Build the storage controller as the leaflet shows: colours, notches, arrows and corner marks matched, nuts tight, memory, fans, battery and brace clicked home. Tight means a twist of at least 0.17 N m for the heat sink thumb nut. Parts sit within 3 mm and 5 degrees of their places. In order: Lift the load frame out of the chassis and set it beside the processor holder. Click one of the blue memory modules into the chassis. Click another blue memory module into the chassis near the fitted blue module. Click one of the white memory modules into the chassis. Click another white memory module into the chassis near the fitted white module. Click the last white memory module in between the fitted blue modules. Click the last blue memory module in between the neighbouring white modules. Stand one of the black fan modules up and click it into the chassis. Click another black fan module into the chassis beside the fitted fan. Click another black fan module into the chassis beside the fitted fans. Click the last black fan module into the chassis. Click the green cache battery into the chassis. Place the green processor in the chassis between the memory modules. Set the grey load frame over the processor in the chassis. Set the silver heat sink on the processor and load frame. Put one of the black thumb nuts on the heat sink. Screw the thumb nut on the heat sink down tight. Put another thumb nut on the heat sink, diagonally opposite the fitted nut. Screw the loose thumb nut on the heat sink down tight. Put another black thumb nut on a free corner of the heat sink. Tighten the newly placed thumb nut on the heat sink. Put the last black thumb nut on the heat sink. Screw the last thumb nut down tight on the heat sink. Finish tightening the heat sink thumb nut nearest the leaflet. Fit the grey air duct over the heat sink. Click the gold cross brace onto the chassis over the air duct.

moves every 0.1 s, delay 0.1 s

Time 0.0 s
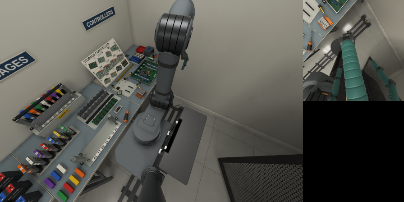C560 R536619379501600501549499587128e517538323

hold
R498498499
R494494497
R483493493
R469496486
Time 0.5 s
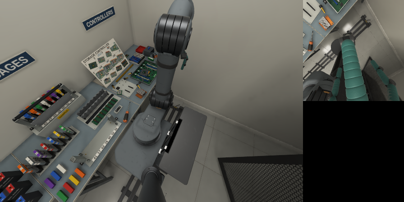C560 R534618378501600501549499587128e516538322

R456499481
R448500477
R454500479
R467500485
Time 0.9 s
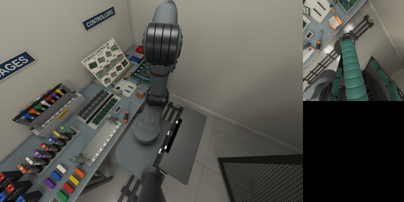C560 R513617369501600502549498587128e507539310

R477501490e502501492
R480501491e517500495
R479500490e524500497
R472500486499500501500e523500499
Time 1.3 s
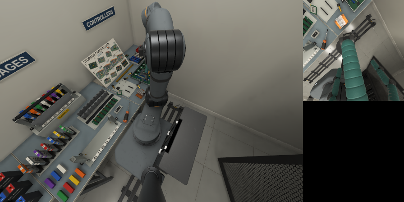C560 R502618365501600501549498587128e512539306

R463500483e520500503
R456500481e514500507
R450500478e507499512
R447500476e501498519
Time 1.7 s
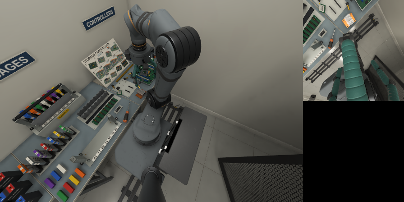C560 R484618356501600501549499587128e518539309

R445500476e493497523
R445500476499500501500e483497524
R445500476e474498521
R445500476
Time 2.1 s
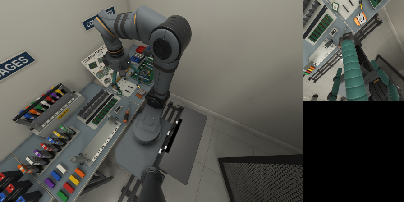C560 R463618347502600501550499587128e514538317

R444500476
R444500477
R444500477
R446500477
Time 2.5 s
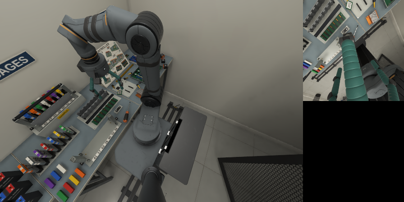C560 R436617335501600500550499587128e492539323

R450500479
R460501483
R475505490
R487507496
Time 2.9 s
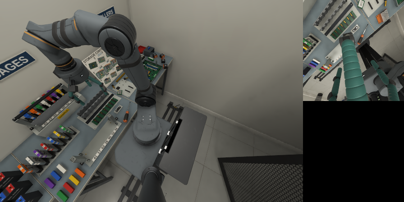C560 R419619327501600500550499587128e477540323

hold
hold
hold
hold
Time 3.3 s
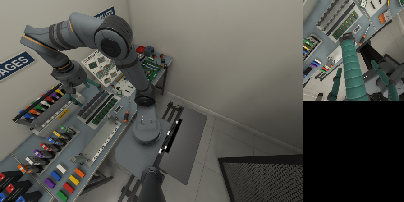C560 R417619327500600500549500587128e476541323

B500499500
B500495500
B500488500
B500480500
B500473500
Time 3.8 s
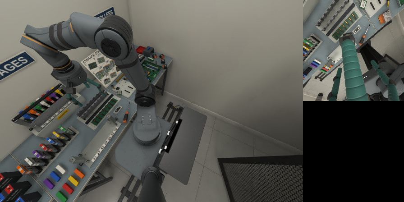C560 R417619327500600500549500587128e476540324

B500466500
B500460500
B500454499
B500448499
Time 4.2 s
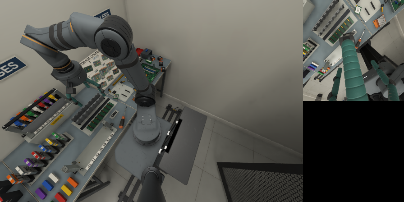C560 R417619327500600500549500587128e476540324

B500443500
B500439500
B500436500
B500434500
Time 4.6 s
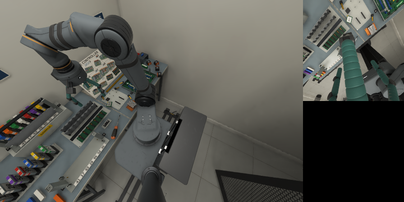C560 R417619327500600500549500587128e476540324

B501431500
B501430499
B500429499
B500431500
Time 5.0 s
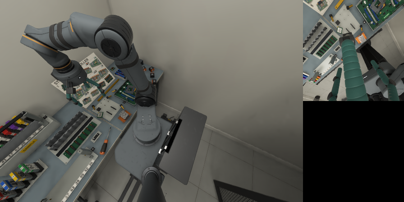C560 R417620327500600500549500587128e478540327

B500432500
B500435499
B500436499
B501440500
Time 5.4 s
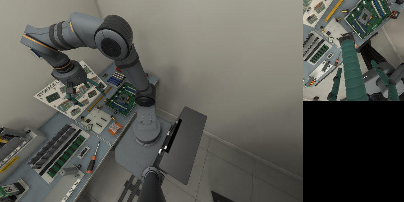C560 R417619327500600500549500587128e478540326

B501445500
B500450500
B500455500
B500462500
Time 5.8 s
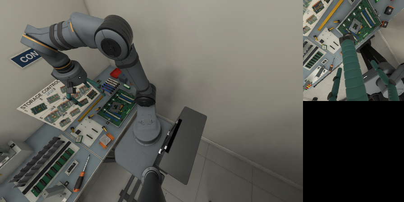C560 R417619327500600500549500587128e476540323

B500468500
B500475500
B500482500
B500490500
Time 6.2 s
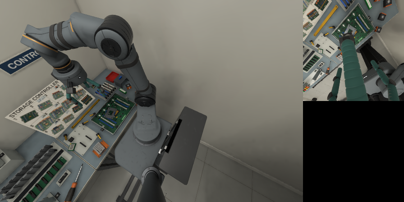C560 R417619327500600500549501587128e476541323

hold
hold
hold
hold
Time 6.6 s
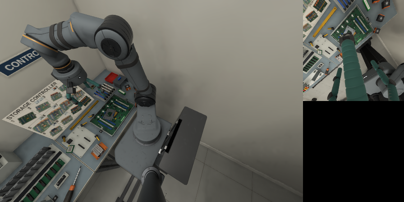C560 R417619327500600500549500587128e476540323

hold
R500501500
R500506500e500506500
R500514500e500515500
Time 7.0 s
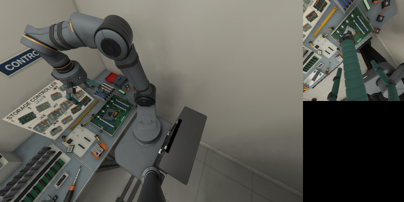C560 R417620327500600500549500587128e476541323

R500522500e500521500
R500526500e500522500
R500526500e500522500
R500523500e500522500
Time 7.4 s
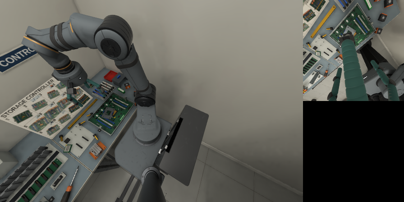C560 R417621327500600500549500587128e476541323

R500519500e501522500
R500514500e501521500
hold
hold
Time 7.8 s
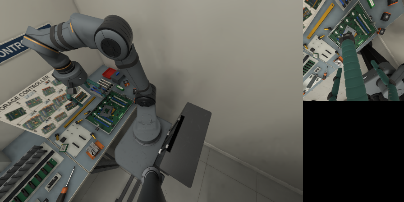C560 R417619327500600500549500587128e476541323

hold
hold
R500501500
R500500500500500500460
R497496502500498500460
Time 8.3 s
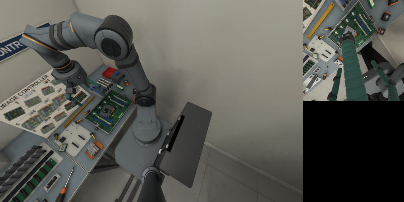C560 R417619327500600500549500587128e476541323

R491493504500496501460
R479496510500489501460
R469502516500483502460
R467515517500483502460
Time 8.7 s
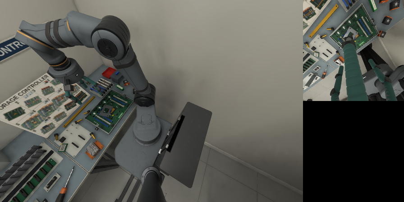C560 R412617330499600500542501591109e471541324

R473526514500486502460
R485535508500492501460
R495542503500497501460
R499545501500499501460
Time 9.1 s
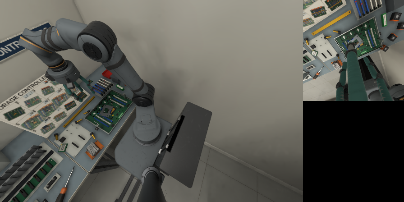C560 R402628335498600499522502598072e460546327

R501544500501500501460
R501544500501501501466
R501545500
R501544500e489518503
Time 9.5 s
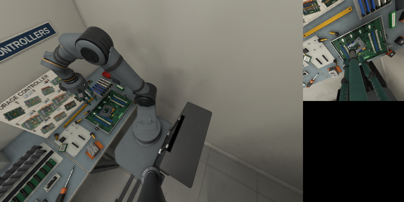C560 R401647336498600499521501598036e456550328

R500543500
R501542500
R500540499
R500530500
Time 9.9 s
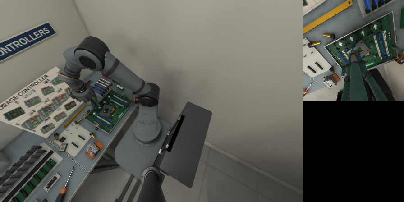C560 R401669336497600499522501598020e448560329

R500518500
R501508500
hold
hold
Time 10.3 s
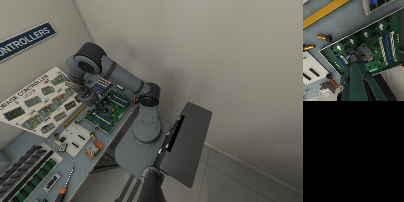C560 R401676336497600499522501598020e446562330

hold
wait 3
R499506500
R499511500
R499513500
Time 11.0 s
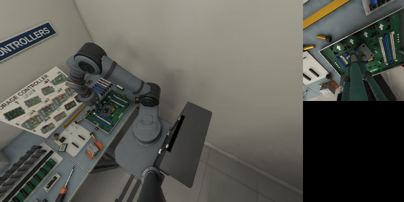C560 R401678336497600499522501598020e445563330

R499512500
R499508500
hold
hold
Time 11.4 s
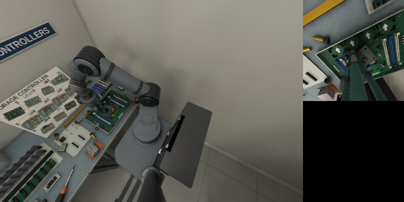C560 R401682336497600499522501598020e443566330

R500499500500500500480
hold
hold
hold
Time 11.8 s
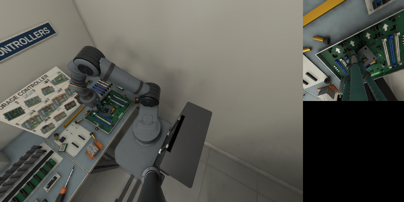C560 R401682336497600499522501598011e443565330

hold
hold
hold
hold
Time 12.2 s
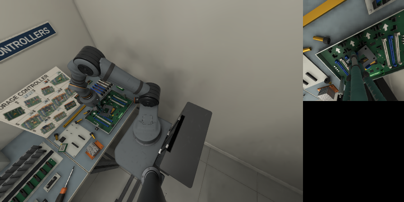C560 R401682336497600499522501598005e443565330

hold
hold
R500494500
R500486500
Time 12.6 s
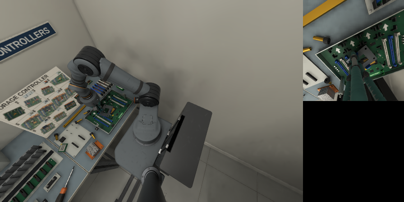C560 R401681336497600499522501598005e443566330

R500475500
R499465498
R495461491500501500500
R489465482500503499500
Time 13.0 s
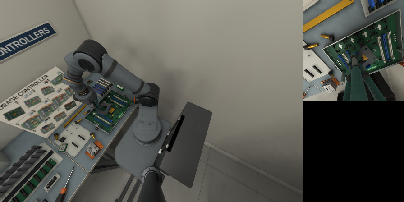C560 R400669335496600499522502598005e448559329

R481475469500505499500
R475486458500506499500
R472493452501506499500e477508475
R470498450500507499500
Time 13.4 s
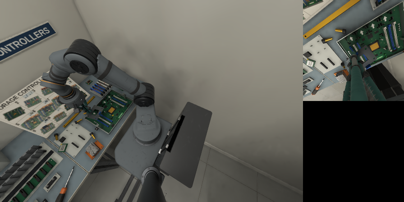C560 R390659317498600500531501595005e443557320

R470500450500508499500
R470500451500508499500
R470502450500507500500
R472506452500506500500
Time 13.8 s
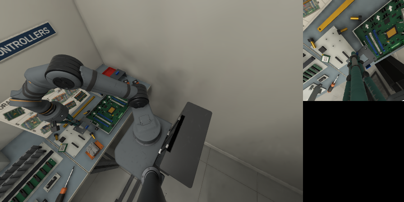C560 R376659295500600500542500591005e429562307

R477516460500506500500
R481527468499505500500
R488533481499503501500
R494534491e491523494
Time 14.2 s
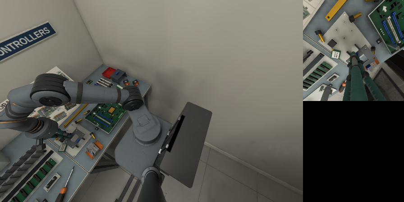C560 R369668281501600500548500588005e420569299

R498528497
R500518500
R500509501
hold
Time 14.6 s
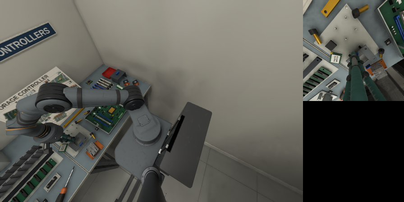C560 R367679280500600500549501587005e416577297

hold
hold
hold
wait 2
R500504500
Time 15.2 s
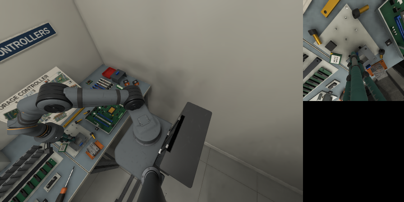C560 R367679280500600499549501587005e416577297

R500508500
R500508500
R500506500
R501503500
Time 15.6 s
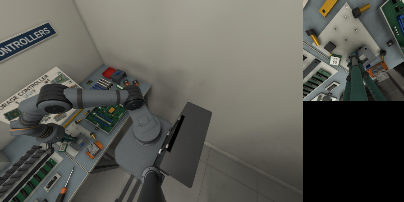C560 R367682280500600499549501587005e416579296

R501501500
hold
hold
R500501500500500500510
hold
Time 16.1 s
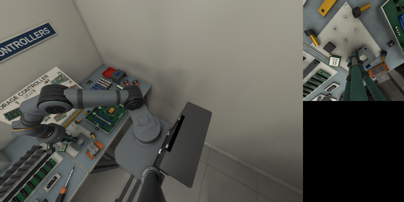C560 R367683280500600499549501587005e416579296

hold
hold
hold
hold
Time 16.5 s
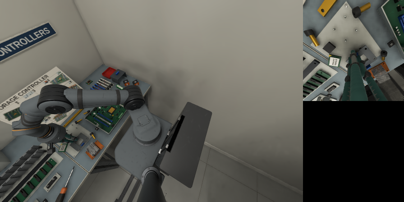C560 R367683280500600500549501587016e416579296

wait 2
R500493500
R500485501500501500503
R501474506500504500500
R501469514500508499500
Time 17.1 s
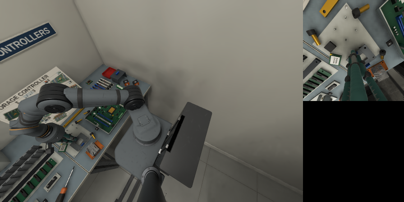C560 R367680280499600499549501587018e417577297

R503476532500518499500
R505490549500528499500
R506498559500533500500
R505500561501535500500
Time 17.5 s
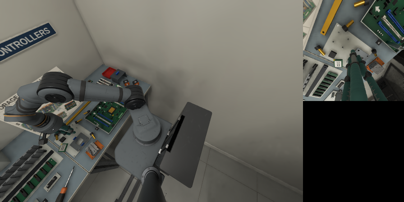C560 R369670297500600499575501566019e422570309

R506500559501535499500e509504533
R505500559501535499500e509505533
R506500560500535500500
R506500560500534500500
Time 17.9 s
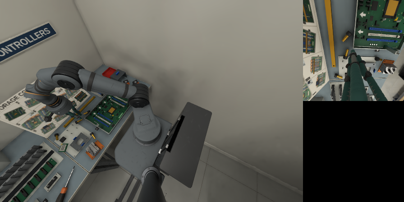C560 R371670323500600500598500518019e425572324

R506500561501535500500
R505500559501534500500
R505500559501534500500
R506500560501535500500
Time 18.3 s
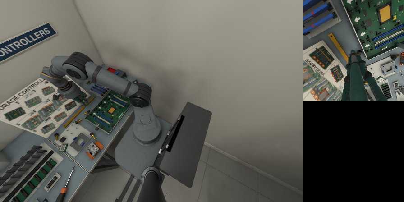C560 R374670350500600499594500465019e427575339

R505500560501534500500
R505501557501533500500
R504503550501529500500
R503506538501522500500
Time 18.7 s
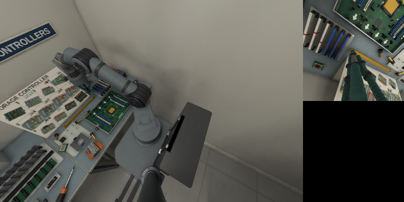C560 R377670373500600499568499426019e427579349

R501511521501512500500e498516511
R500513506
R500508500
hold
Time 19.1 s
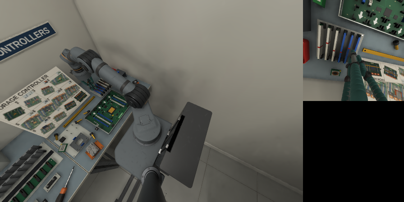C560 R378674384500600500551499414019e426585355

hold
hold
hold
hold
hold
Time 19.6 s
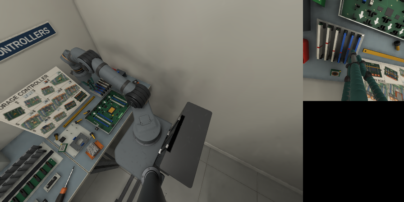C560 R378674384500600500551500414019e426585355

R500506500
R500511500
R499512501
R499511501
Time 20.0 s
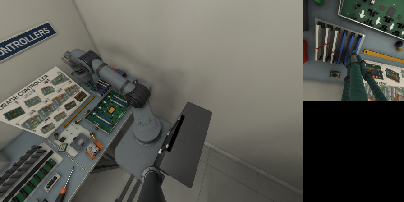C560 R378678384500600500551500414019e426587355

R500507500
hold
hold
hold
